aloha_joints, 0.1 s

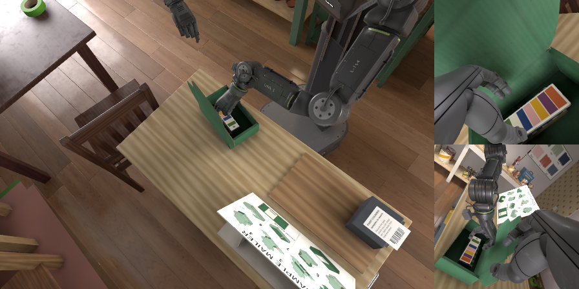R joints 61 63 -65 102 120 -61 -62, 467 -184 299, 1 24 -97, 5 97 24, 19, tips 13 18 104, 13 61 106, 5 36 62, -8 34 56, -18 33 50. L joints 48 21 -88 96 9 -76 88, 484 9 86, 5 0 -100, -100 -3 -5, 52, tips 12 -6 104, 20 -70 105, 5 -71 106, -8 -34 50, -18 -34 45. Torso joints 859. Base. Camera 703 516 1071, -11 -38 -92, -85 52 -11
[0.843, 0.363, -1.543, 1.668, 0.160, -1.335, 1.530, 0.64, 0.012, -0.006, 0.104, 0.020, -0.070, 0.105, 0.005, -0.071, 0.106, -0.008, -0.034, 0.050, -0.018, -0.034, 0.045, 1.061, 1.094, -1.140, 1.788, 2.095, -1.067, -1.078, 0.23, 0.013, 0.018, 0.104, 0.013, 0.061, 0.106, 0.005, 0.036, 0.062, -0.008, 0.034, 0.056, -0.018, 0.033, 0.050, 0.859, 0.000, 0.000, 0.000]

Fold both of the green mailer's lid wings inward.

[0.874, 0.462, -1.523, 1.856, 0.174, -1.390, 1.521, 0.64, 0.012, -0.007, 0.104, 0.020, -0.070, 0.105, 0.005, -0.071, 0.106, -0.009, -0.034, 0.053, -0.017, -0.033, 0.048, 1.062, 1.094, -1.140, 1.790, 2.094, -1.066, -1.075, 0.23, 0.013, 0.018, 0.104, 0.013, 0.061, 0.105, 0.005, 0.036, 0.062, -0.008, 0.034, 0.056, -0.017, 0.033, 0.049, 0.859, 0.000, 0.000, 0.000]
